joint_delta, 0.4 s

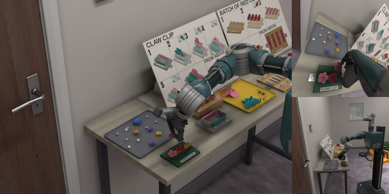R joints 79 14 -90 105 52 -111 120, 483 40 59, -8 0 -100, 81 -58 -6, 11, tips 17 28 107, 18 63 108, 7 43 70, -10 41 63, -21 39 57. Torso joints 629. Camera -207 1178 1056, 49 -69 -53, -82 -57 -2

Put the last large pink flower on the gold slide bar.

R565514405565604505654498t500501499i500498499m500500500r500500500l500500500
